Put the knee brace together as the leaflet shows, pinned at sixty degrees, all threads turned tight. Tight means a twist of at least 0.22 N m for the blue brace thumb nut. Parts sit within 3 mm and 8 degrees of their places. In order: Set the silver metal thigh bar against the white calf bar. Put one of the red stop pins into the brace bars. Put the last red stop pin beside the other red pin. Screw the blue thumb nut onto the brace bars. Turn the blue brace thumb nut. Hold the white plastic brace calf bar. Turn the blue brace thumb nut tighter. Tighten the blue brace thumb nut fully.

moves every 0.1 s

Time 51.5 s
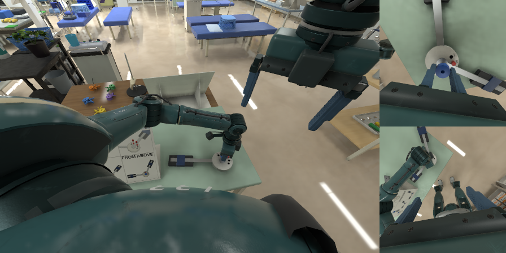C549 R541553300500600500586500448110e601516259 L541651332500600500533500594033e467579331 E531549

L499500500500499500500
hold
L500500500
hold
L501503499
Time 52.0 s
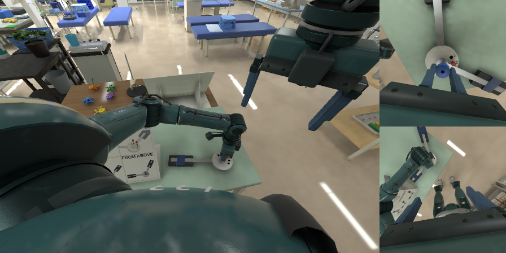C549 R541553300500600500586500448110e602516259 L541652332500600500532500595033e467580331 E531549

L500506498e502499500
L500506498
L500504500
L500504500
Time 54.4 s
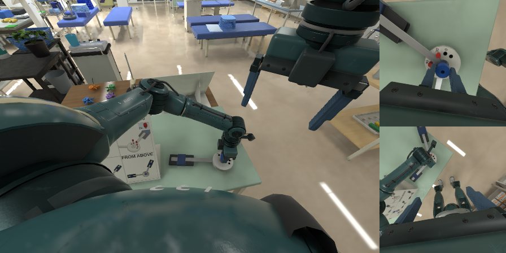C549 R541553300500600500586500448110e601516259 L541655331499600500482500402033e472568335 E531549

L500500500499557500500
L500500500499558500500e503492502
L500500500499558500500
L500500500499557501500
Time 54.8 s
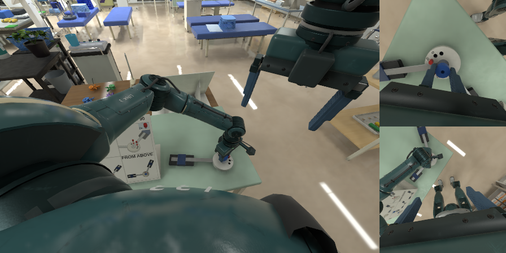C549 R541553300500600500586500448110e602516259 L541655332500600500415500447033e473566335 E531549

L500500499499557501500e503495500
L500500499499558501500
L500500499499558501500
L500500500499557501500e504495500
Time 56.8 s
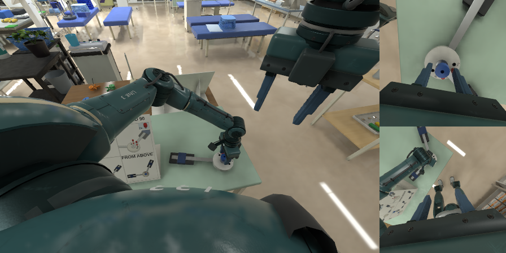C549 R541553300500600500586500448054e601516259 L541655331499600500484500599050e476562336 E531549

hold
hold
L500498500500499500500
L499489500500497499500
L496479500500492499500
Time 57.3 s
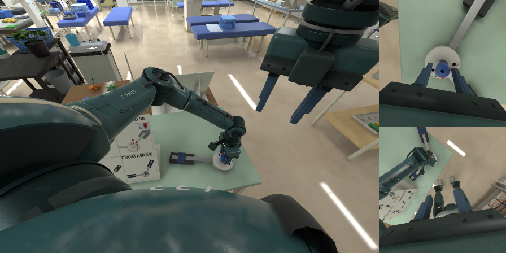C549 R541553300500600500586500448050e601516259 L541654331500600500483500599050e475561336 E531549

L487480502501477499500e482484508
L479487502501462498500e476488508
L474494503501455498500
L474497503501453498500
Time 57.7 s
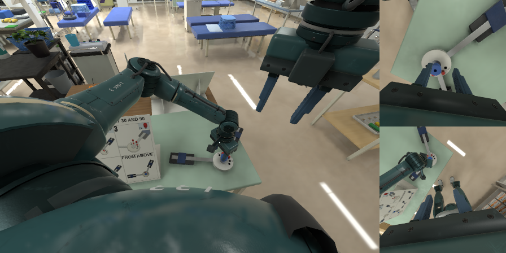C549 R541553300500600500586500448050e601516259 L534647332502600502447500585050e466556340 E531549

L474498503502453499500
R500503501500499500500 L473499504503453499500
R499519507500495500500e500499500 L472500504503452499500e476500501
R499537514500491500500e499507504 L472500503502452499500e478500500
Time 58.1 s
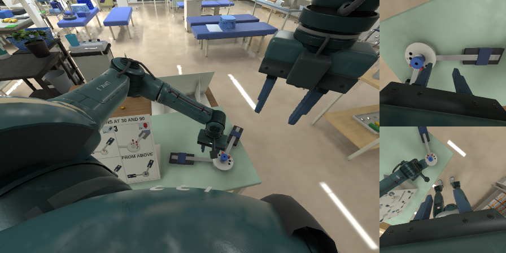C549 R541556301500600500587500451050e601516259 L522647334501600506403500524050e455557340 E531549

R499549519500488500500e498519510 L473500503502453500500
R499554521500487500500 L472500503502453501500
R499554521500486500500 L472500503503453501500
R499554521501486500500 L472501503503452501500
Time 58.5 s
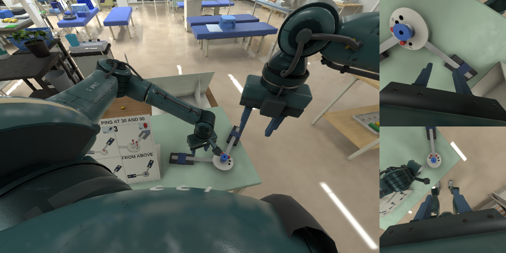C549 R540578309500600499595500468050e600527264 L510647335496600509409500458050e446558340 E531549

R499554521501486500500 L472502502502452502500
R499555521500486500500 L472502502502453502500
R499555521500486500500 L472504501502453502500e482503496
R499555521501486500500 L473506501501455502500e484502496
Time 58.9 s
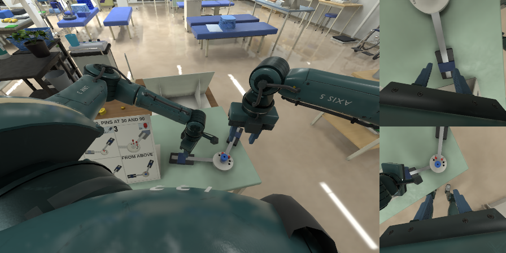C549 R540598316500600499599500485050e596540268 L500647336489599507449500414050e437560338 E531549

R499554521501486500500 L480511501500466502500
R499554521501487500500 L488513501500480501500
R499553521501487500500 L494510500500491501500
R500551520501488500500
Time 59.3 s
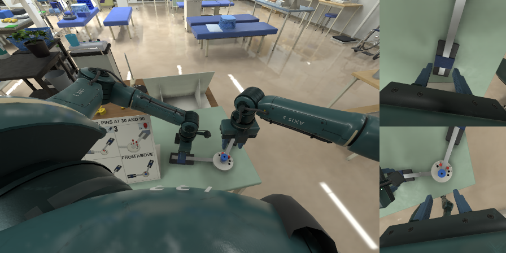C549 R539621325500600499600500505050e589552272 L493652336485599501490500401050e434562337 E531549

R500546517501489500500
R499542514500491500500
R499534509500494500500
R500526505
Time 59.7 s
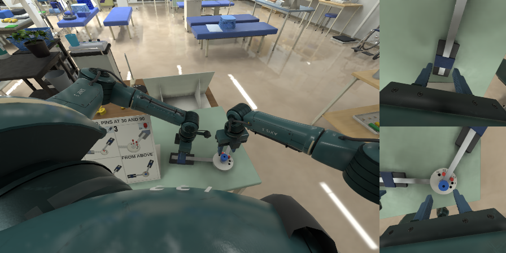C549 R539641332500600499598500521050e580562274 L493652336485599501491500400050e434562337 E531549

R501514502501499500500
R500505501
hold
hold
hold
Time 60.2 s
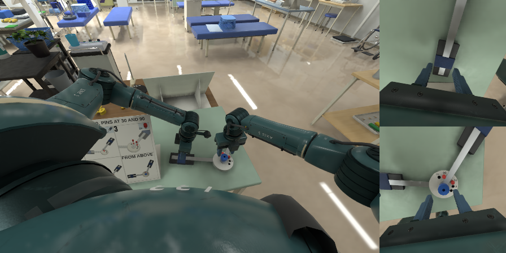C549 R539645332500600500598500522050e579564274 L493652336485599501490500400050e434562337 E531549

hold
R501508500500502500492 L500500500500500500530
R502515500500503500500 L500502500
R502519500500503500500 L500509499
R502518501 L499516498
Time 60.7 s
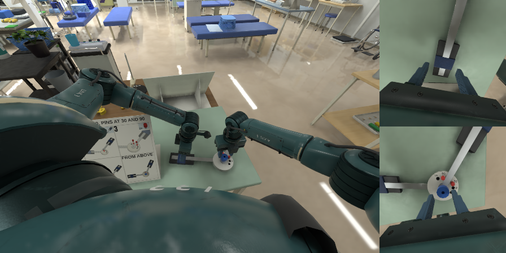C549 R540650332500600500598500518042e577567274 L493653336485599501490500400070e435562337 E531549

R500517500 L498520498
R500514500 L499520499
R500508499 L499519499
R500503500 L500516500
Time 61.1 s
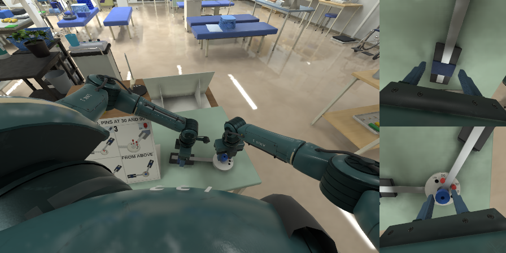C549 R540656332500600500598500518042e575570273 L492662336485599501490500400080e437567336 E531549

L500509500
hold
L500500500
hold
R500500500500500500480 L500500500500499500468
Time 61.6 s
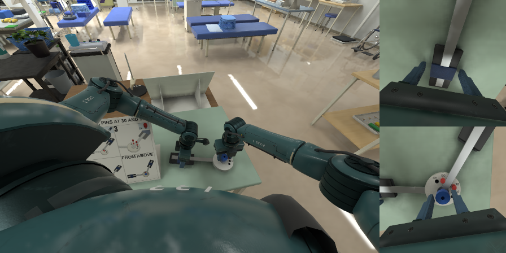C549 R539656332500600500598500518042e575570273 L493664336485599501490500400080e437568335 E531549

hold
hold
hold
hold
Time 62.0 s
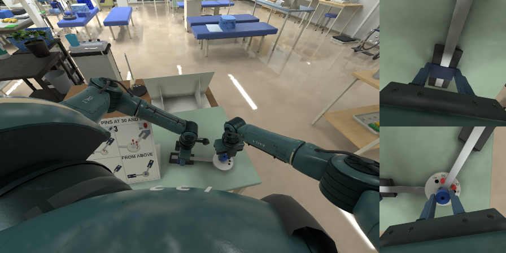C549 R540656332500600500598500518033e575570273 L493664336485599501491500400057e437568335 E531549

hold
R500500500500504500500
R500500500500523500500
R500500500500544500500
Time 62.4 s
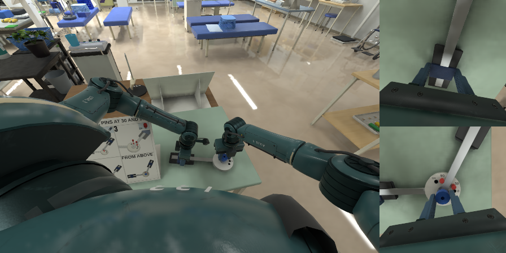C549 R540656332500600500600500505033e575570273 L493664336485599501491500400057e437568335 E531549

R500500500500555500500
R501500500500557500500
R501500500500558500500
R501500500500558500500
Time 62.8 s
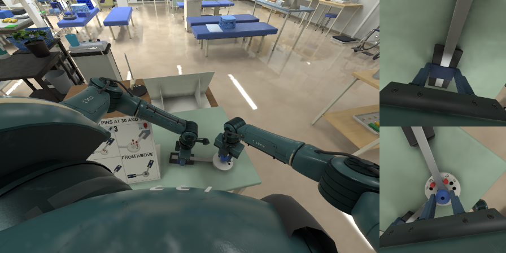C549 R539656332500600500573500432033e575571273 L493664336485599501491500400057e437568335 E531549

R501500500500558500500
R501500500500557500500
R501500500500557500500
R500500500500557500500
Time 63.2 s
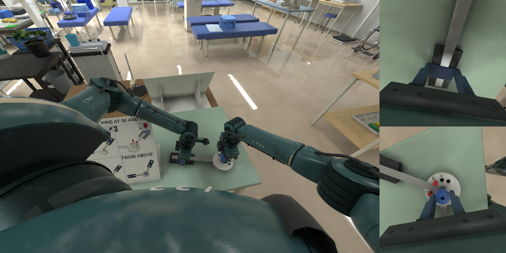C549 R540656332500600500499500400033e575573272 L493664336485599501491500400057e438568335 E531549

R500500500500558500500
R500500500500558500500
R500500500500558500500
R500500500500557500500
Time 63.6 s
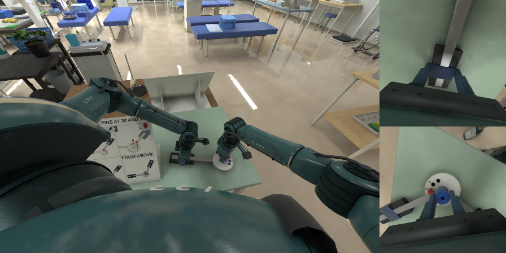C549 R540656332500600500426500433033e575574272 L493664336485599501491500400057e437568335 E531549

R500500500500557500500
R500500500500557500500
R500500499500558500500
R500500499500558500500
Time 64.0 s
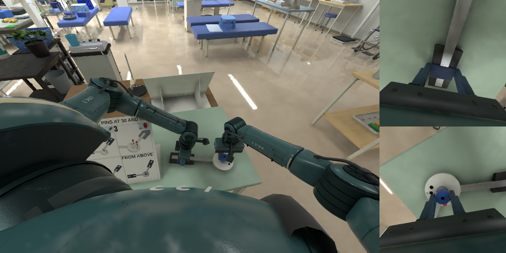C549 R540656332500600500400500509033e575575271 L493664336485599501491500400057e437568335 E531549

R500500500500557500500
R500500500500557500500
R500500500500557499500
R500500500500557500500
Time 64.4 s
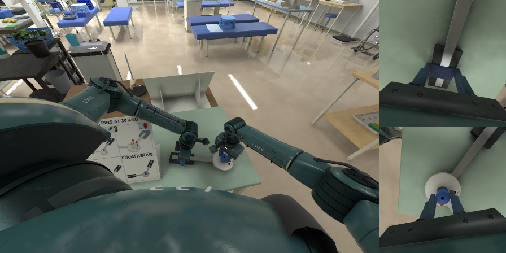C549 R540656332500600500439500579033e574577270 L493664336485599501491500400057e437568335 E531549

R500500500500558500500
R500500500500558500500
R500500500500557500500
R500500500500557500500
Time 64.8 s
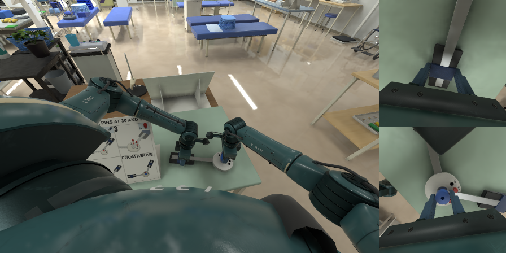C549 R540656332500600500507500600033e574579269 L492664336485599501491500400057e437568335 E531549

R500500500500558500500
R500500500500554500500
R500500500500534500500
R500500500500513500500
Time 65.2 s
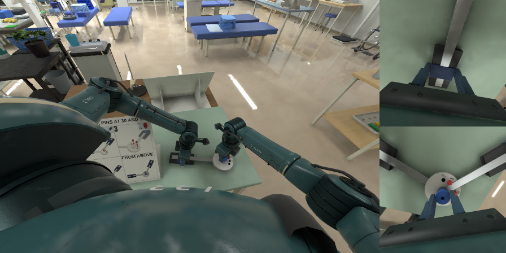C549 R540656332500600500575500566033e573581268 L493664336485599501491500400057e437568335 E531549

hold
hold
R501500500500500500510
R501500500500500500507
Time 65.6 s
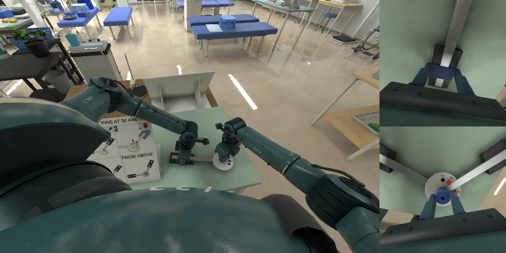C549 R540656332500600500578500563037e573581268 L493664336485599501491500400057e437568335 E531549

R500500500
hold
R499500500500496500500
R500500500500477500500
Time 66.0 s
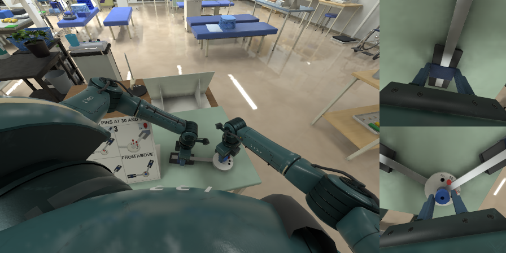C549 R540656332500600500577500564040e573581268 L492664336485599501491500400057e437568335 E531549

R500500500500456500500
R500500500500445500500
R500500500500442500500
R500500500500442500500
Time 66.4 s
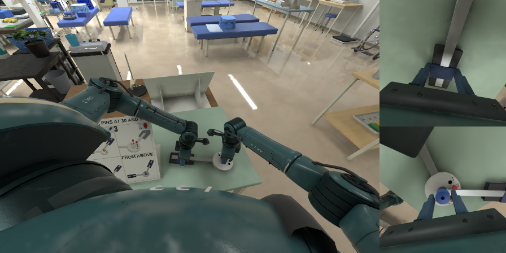C549 R540656332500600500516500599040e574579269 L492664336485599501491500400057e437568335 E531549

R500500500500442500500
R500500500500442500500
R500500500500442500500
R500500500500442500500
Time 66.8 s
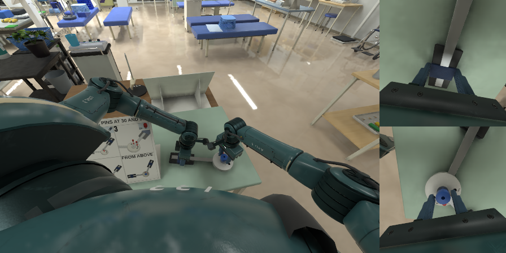C549 R540656332500600500438500578040e575577270 L492664336485599501491500400057e437568335 E531549

R499500500500442500500
R500500500500442500500
R500500500500442500500
R500500500500442500500
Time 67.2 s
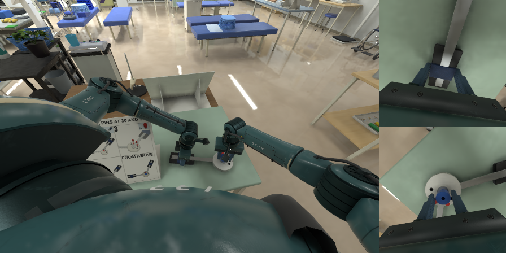C549 R540656332500600500400500506040e575575271 L492664336485599501491500400057e437568335 E531549

R499500500500442500500
R500500500500442500500
R500500500500442500500
R501500500500442500500
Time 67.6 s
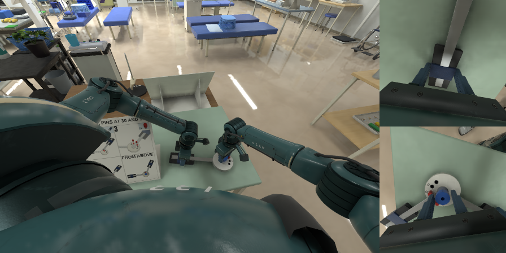C549 R540656332500600500429500430040e575573272 L492664336485599501491500400057e437568335 E531549

R500500500500442500500
R500500500500442500500
R500500500500442500500
R500499500499442499500
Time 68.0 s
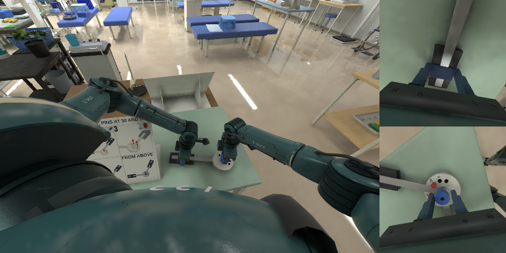C549 R540656332500600500494500400040e575572272 L492664336485599501491500400057e437568335 E531549

R500499500500442499500
R500500500500442500500
R501501500499442500500
R500500501499442500500
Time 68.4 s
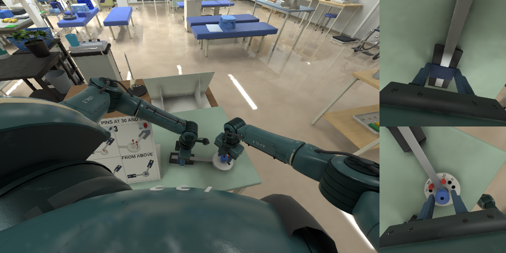C549 R540656332500600500577500436040e575571273 L492664336485599501491500400057e437568335 E531549

R500500500500442500500
R500500500500442500500
R500500500500446500500
R500500500500465500500
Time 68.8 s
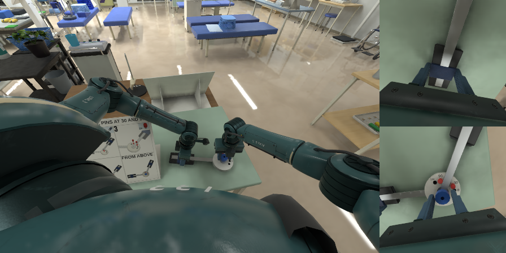C549 R540656332500600500600500503040e575570274 L492664336485599501491500400057e437568335 E531549

R500500500
hold
hold
R500500500500500500483
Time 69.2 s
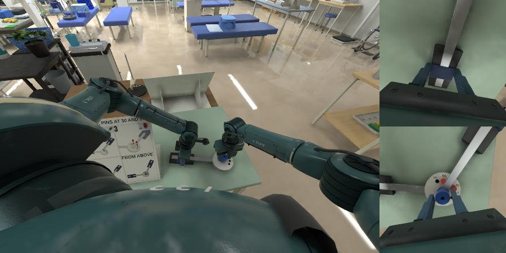C549 R540656332500600500597500524040e575570274 L492664336485599501491500400057e437568335 E531549

hold
hold
hold
R500500500500504500500
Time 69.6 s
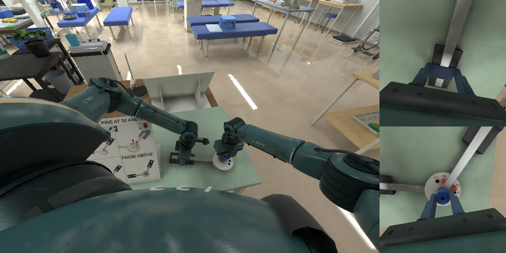C549 R540656332500600500597500524031e575570274 L493664336485599501491500400057e437568335 E531549

R500500500500523500491
R500500500500544500500 L500500499
R500500500500555500500 L500500498501499500500
R501500500500558500500
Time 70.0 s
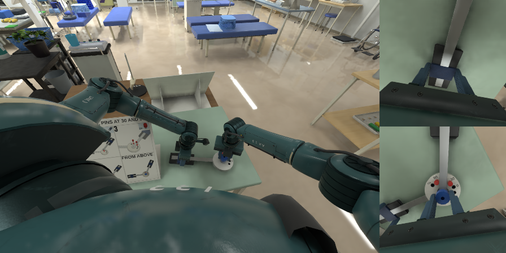C549 R540656332500600500596500473031e575570273 L492664335485599501492500400057e437568335 E531549

R501500500500558500500 L500500499
R500500500500558500500 L500500499500500500500
R500500500500558500500 L500500499500499500500
R500500500500558500500 L500500498
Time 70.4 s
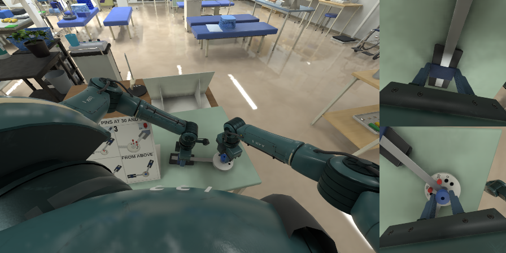C549 R540656332500600500535500406031e574571273 L493664335485599501493500400057e437568335 E531549

R500500500500558500500
R500500500501558500500 L500500499501499500500
R500500500501558500500 L500500499
R500500500500558500500 L500500498500499500500
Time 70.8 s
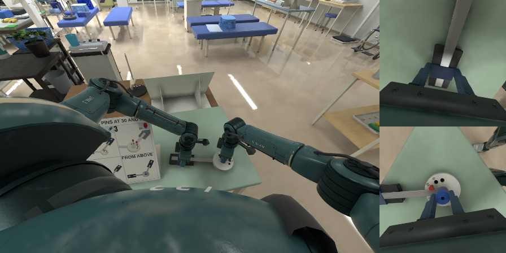C549 R540656332500600500454500411031e575572273 L493664334485599501494500400057e437568335 E531549

R500501500500558500500e499507497 L500500498500499500500
R500500500500558500500
R500500500501557500500 L500500499
R500500500500557500500 L500500499500499500500
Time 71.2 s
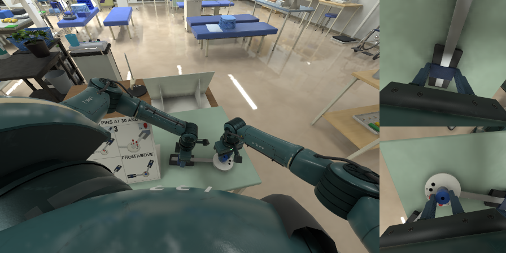C549 R540656332500600500404500474031e575575271 L493664334485599501495500400057e437568335 E531549

R500500500500558500500
R500500500500558499500
R500500500500558499500
R500500500500558500500
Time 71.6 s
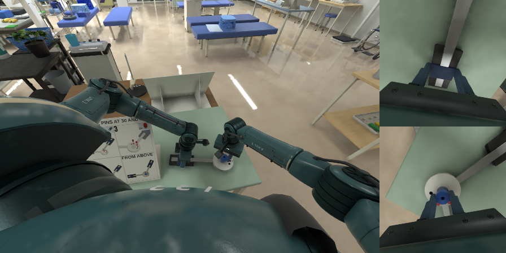C549 R540656332500600500411500545031e574576271 L492664333485599500496500400057e437568335 E531549

R500500500500558500500
R500500500500558499500
R500500500500558500500
R500500500500557500500
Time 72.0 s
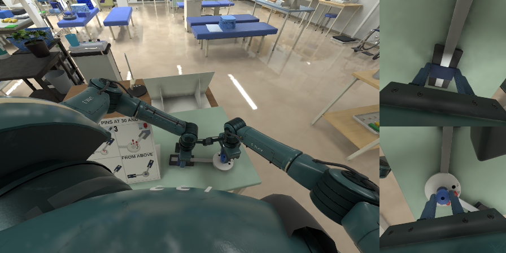C549 R540656332500600500483500599031e574578270 L492664333485599500496500400057e437568335 E531549

R500500500500557500500
R500500500500558500500
R500500500500558500500
R500500500500554500500
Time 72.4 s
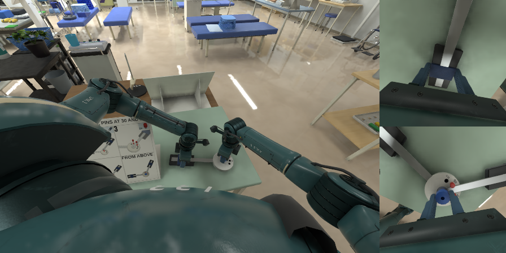C549 R540656332500600500553500585031e573580269 L492664333485599500496500400057e437568335 E531549

R500500500500535500500
R500500500500514500500
hold
hold
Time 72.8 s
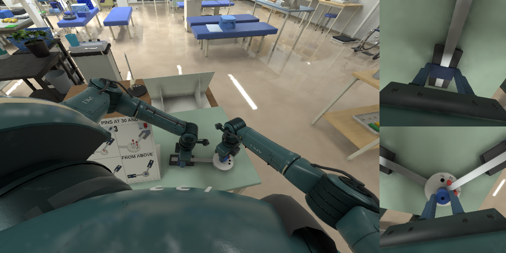C549 R540656332500600500576500565031e573581268 L492664333485599500496500400057e437568335 E531549

R500500500500500500510
R500500500500500500509
hold
hold
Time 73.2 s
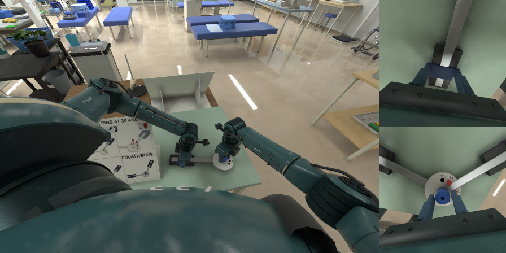C549 R540656332500600500576500565040e573581268 L492664333485599500496500400057e437568335 E531549

R500500500500496500500
R500500500500477500500
R500500500500456500500
R500500500500444500500
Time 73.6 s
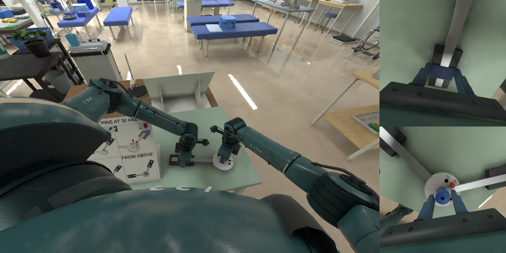C549 R540656333500600500552500585040e573580269 L492664333485599500496500400057e437568335 E531549

R500500499500442500500
R500500500500442500500
R500500500500442500500
R500500500500442500500
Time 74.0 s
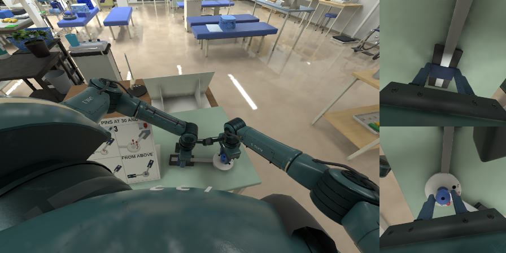C549 R540657332500600500462500593040e574578270 L492664333485599500496500400057e437568335 E531549

R500500500500442500500
R500500500500442500500
R499500500500442500500
R500500500500442500500
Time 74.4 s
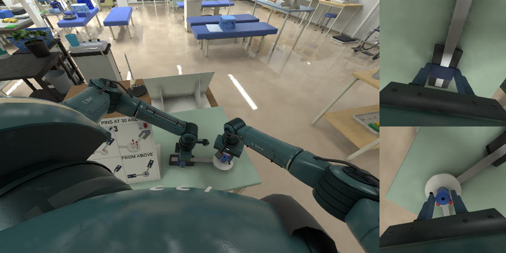C549 R539657332500600500406500534040e575576271 L492664333485599500496500400057e437568335 E531549

R500500500500442500500
R500500500500442500500
R500500500500442500500
R500500500500442500500
